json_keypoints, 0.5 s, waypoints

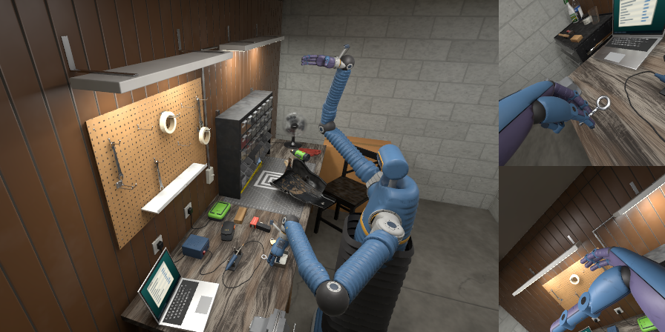R 491 -194 1114, 35 94 -5, 93 -34 11, 116, tips 15 -27 139, 23 111 142, 6 111 142, -11 112 137. L 535 373 186, 19 -11 -98, -14 -99 8, 4, tips 15 -34 144, 23 -53 142, 6 -52 142, -9 -36 58. Camera 300 1476 1331, 28 -84 -46, -95 -32 1
{"right": {"points": [449.2, -306.4, 1120.2, 427.2, -171.0, 1106.1, 554.4, -217.1, 1121.6], "thumb": [15.1, -27.0, 138.7], "index": [23.0, 110.7, 142.2], "middle": [6.0, 111.0, 142.1], "ring": [-10.5, 111.5, 137.5]}, "left": {"points": [512.2, 386.5, 302.9, 532.9, 361.6, 186.8, 536.2, 385.0, 184.8], "thumb": [14.8, -33.9, 144.1], "index": [23.5, -53.0, 142.3], "middle": [6.3, -52.3, 142.4], "ring": [-8.8, -35.9, 57.9]}}

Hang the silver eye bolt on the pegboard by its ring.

{"right": {"points": [448.5, -306.7, 1120.6, 426.5, -171.2, 1106.6, 553.6, -217.4, 1122.3]}, "left": {"points": [518.5, 382.3, 312.5, 539.9, 359.4, 196.3, 542.7, 379.1, 194.6], "thumb": [14.8, -45.9, 143.1], "index": [22.4, -45.2, 139.3], "middle": [6.1, -45.9, 139.2], "ring": [-8.8, -35.2, 57.8]}}
